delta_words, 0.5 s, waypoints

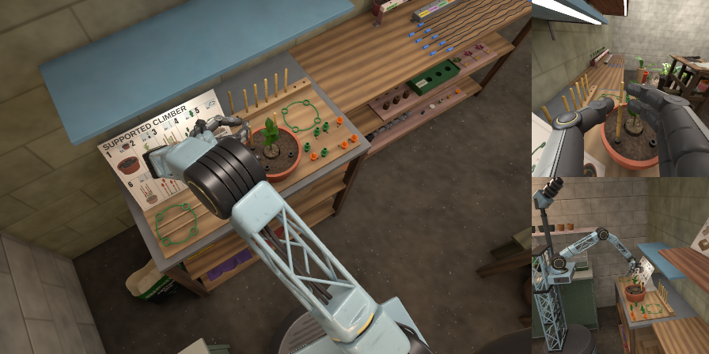R -116 943 635, 81 19 55, 56 -2 -83, 21, tips 0 -22 176, 30 17 177, 0 22 178, -30 112 166. Base. Camera 2051, -3 90 43, 100 3 0

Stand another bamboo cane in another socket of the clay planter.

R right 45 up 64 away 35 tipaway 2 ccw 21 tipright 1 open 1t500499500i500504501m500499500r500512491 B500500500
